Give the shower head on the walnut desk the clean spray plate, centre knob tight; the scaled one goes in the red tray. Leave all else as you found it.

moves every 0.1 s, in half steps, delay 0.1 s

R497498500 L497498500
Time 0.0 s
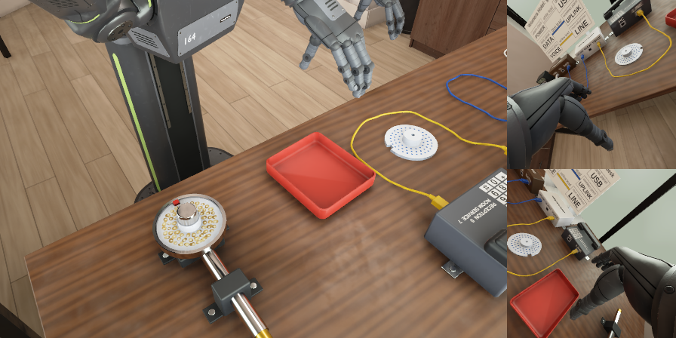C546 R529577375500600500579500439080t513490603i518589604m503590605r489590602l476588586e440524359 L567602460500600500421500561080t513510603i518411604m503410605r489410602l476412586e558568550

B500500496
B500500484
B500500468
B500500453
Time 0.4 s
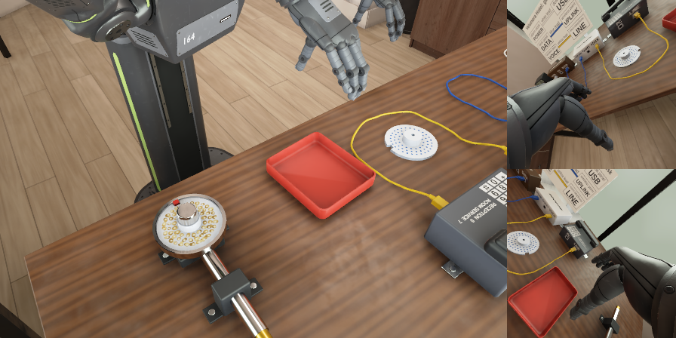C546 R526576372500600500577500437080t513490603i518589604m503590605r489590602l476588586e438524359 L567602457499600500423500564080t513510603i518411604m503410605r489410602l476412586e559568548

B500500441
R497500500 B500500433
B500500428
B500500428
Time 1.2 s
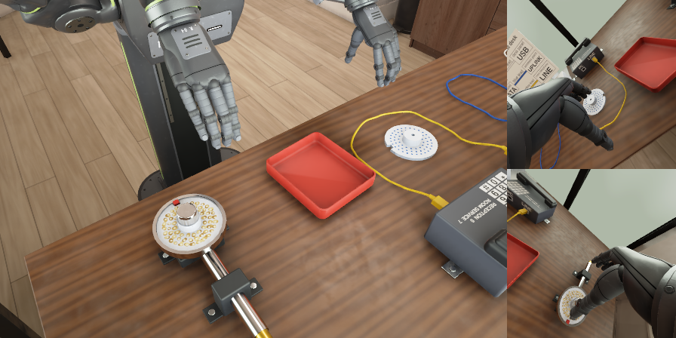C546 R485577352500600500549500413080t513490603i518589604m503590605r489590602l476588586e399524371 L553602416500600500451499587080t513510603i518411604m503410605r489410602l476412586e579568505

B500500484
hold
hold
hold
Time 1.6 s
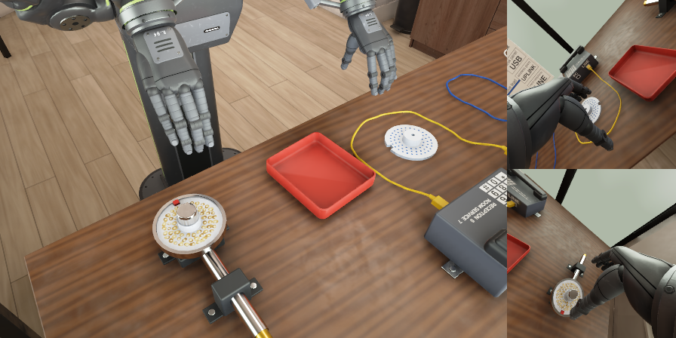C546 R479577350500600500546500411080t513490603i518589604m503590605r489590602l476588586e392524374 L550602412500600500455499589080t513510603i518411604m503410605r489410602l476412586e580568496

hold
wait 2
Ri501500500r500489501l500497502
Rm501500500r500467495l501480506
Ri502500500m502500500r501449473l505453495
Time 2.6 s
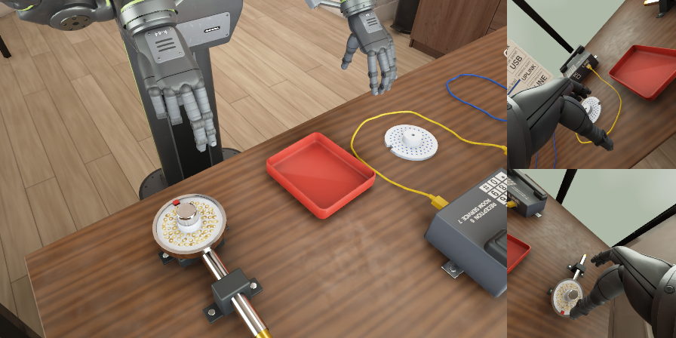C546 R479577350500600500546500411080t513490603i520589604m505590605r492534560l482532557e393524374 L550602412500600500454499589080t513510603i518411604m503410605r489410602l476412586e580568497

Rt500501500i500497501m500499500r500500497l500501496
R496510496500508500500t500506501i500491501m500493500
R491524489500520500500t500512501i500486501m500488500
R484550479500542500500t500515501i500488500m500488500
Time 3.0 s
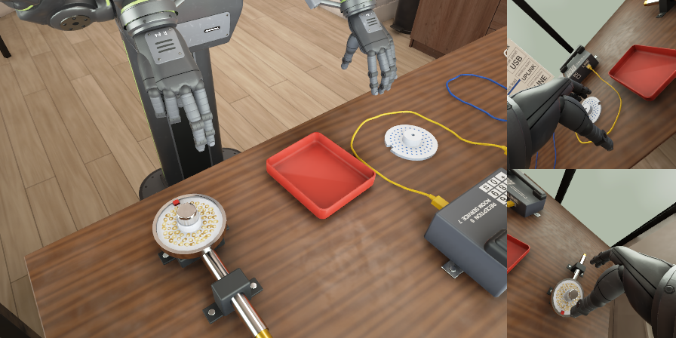C546 R479577350500600500544500410077t513493604i520582606m505585605r492534556l482533551e393524374 L550602412500600500454500589080t513510603i518411604m503410605r489410602l476412586e580568497

R477576466500564500500i500497500m500489500
R474596461500580500500t500505500i500496500m500495500e566494492
R472604457499588501500t500503500i500499500m500499500e583494494
R477594466497580500500t501516499i500491500m500494499r500500498l501500499e582498493
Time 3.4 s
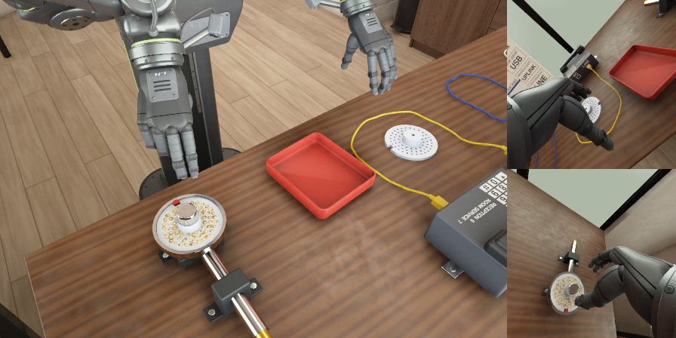C546 R476590345500600501511501401055t513506605i520573606m505573605r492534556l482533550e398525372 L550602412500600500454500589080t513510603i518411604m503410605r489410602l476412586e580568497

R484576479497564500500t500501500i500499500m500498500r500500499e573502496
R490548490497542500500e554502499
R494526497e533500501
Rl500500501
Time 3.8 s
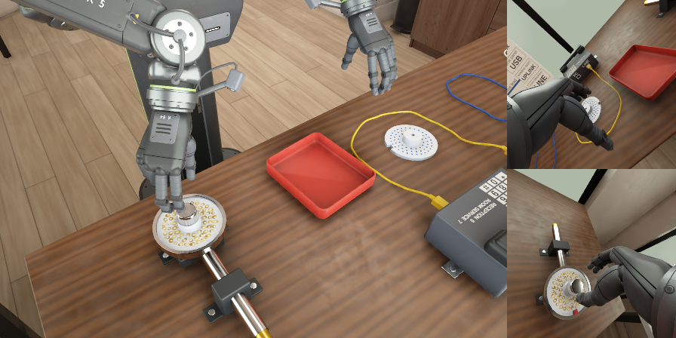C546 R474601341500600500477500403049t513509605i520571606m505571605r492534555l483533550e410524371 L551602412500600500454499589080t513510603i518411604m503410605r489410602l476412586e580568497

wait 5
R496498501
hold
hold
hold
R497510500t500501500m500499500
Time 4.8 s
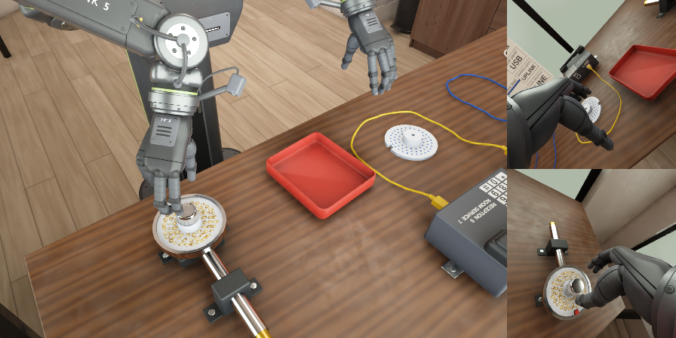C546 R473602341500600500475500403052t513507605i520572606m505571605r492534555l482533550e411524371 L550602412500600500454499589080t513510603i518411604m503410605r489410602l476412586e580568497

R494524500t500504500i500499500m500498500
R493542499t501520497i499491499m500491498r500500499l500500498
R494552500t500503500i500499500m500498500r500500501l500500499
R494552500t500496500i500501500m500501500r500500501
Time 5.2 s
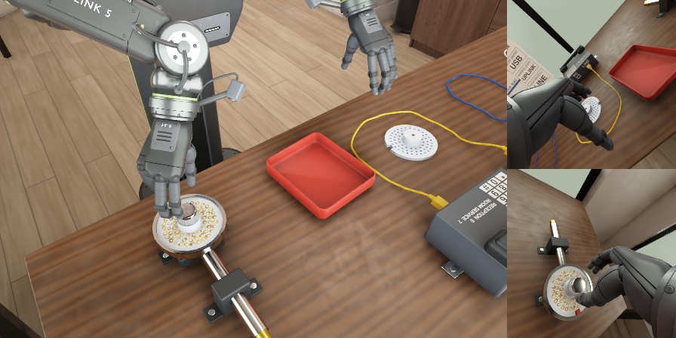C546 R473605341500600500475500403042t513513604i520569605m505568605r492534555l482533550e412525370 L550602412500600500454500589080t513510603i518411604m503410605r489410602l476412586e580568497

R496544501t499490501i501503500m500504501r500500501l500500501
R497528500
hold
R499504501
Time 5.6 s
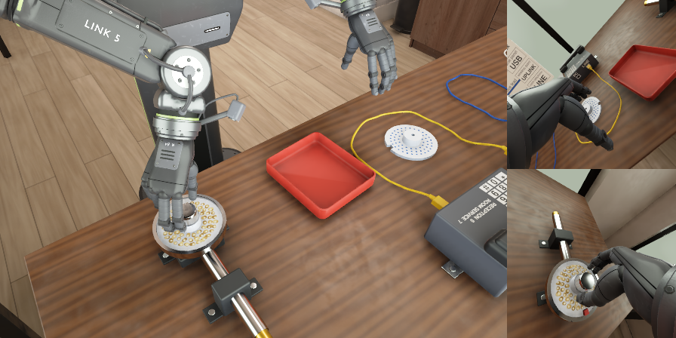C546 R472613341500600500475500403047t513510605i520570605m505569605r492534556l482533550e414529368 L550602412500600500454499589080t513510603i518411604m503410605r489410602l476412586e580568497

hold
hold
R500498500t500507500i500494500m500494500
R501496499500498500500t500512500i500489500m500489500
Rt500513500i500488500m500488500
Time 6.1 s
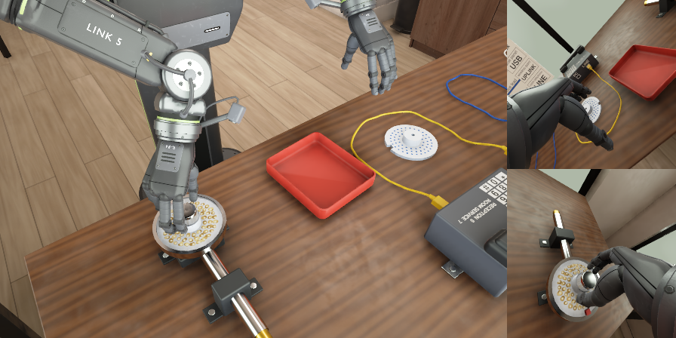C546 R473613341500600500475500403045t512510605i520568605m505568605r492534556l482533550e414529368 L550602412500600500454499589080t513510603i518411604m503410605r489410602l476412586e580568497

R500496500500502500500t500512500i500488500m500488500
Rt501511497i499496499m500496498r500500499l500500499
R499498501500500500500t503530488i498488496m499488494r500500498l500500498
R499498501500482500500t507545473i497479491m499480488r500500497e490496502
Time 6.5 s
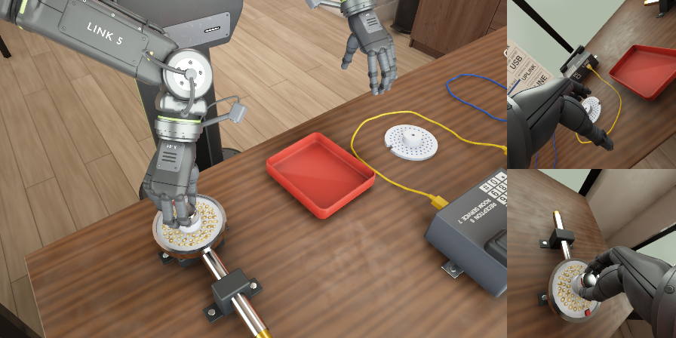C546 R473613341500600500475500403025t512519605i521557606m505558606r492534556l482533550e414529368 L550602412500600500454499589080t513510603i518411604m503410605r489410602l476412586e580568497

R497498500500460500500t507546471i497477490m499478488l501500498
R497496500501436499500t507547469i496474488m500474486r500500498l501501498e432520487
R497496500501418499500i495474489r500500498e401550476
R497496500500406497500i495475489m497473486r500500498l500500498e381574474
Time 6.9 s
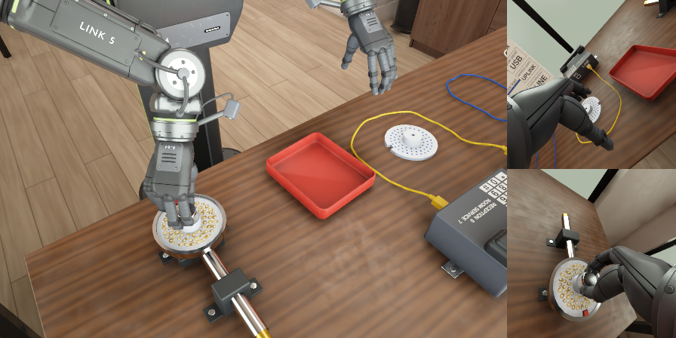C546 R473613341499600500491500400021t513523604i522556605m507558605r492533553l482533547e410530368 L550602412500600500455500589080t513510603i518411604m503410605r489410602l476412586e580568497

R497496500499404499500r500500498l500500498e382586478
R496496499499412499500e397584486
R497496497499426499500m500475487r500500498l500500498
R497496497499450499500
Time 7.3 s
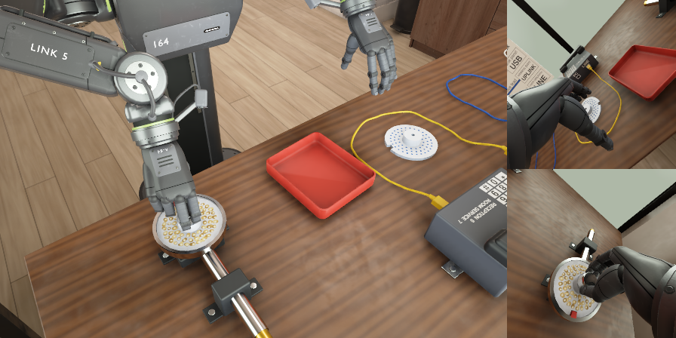C546 R473613341499600501541501409021t514523604i519556605m504557605r492533550l482534545e392542364 L550602412500600500455499589080t513510603i518411604m503410605r489410602l476412586e580568497

R499496499
Rt505546470r500501499l500501499
hold
Rt504545471i497475489m499476487
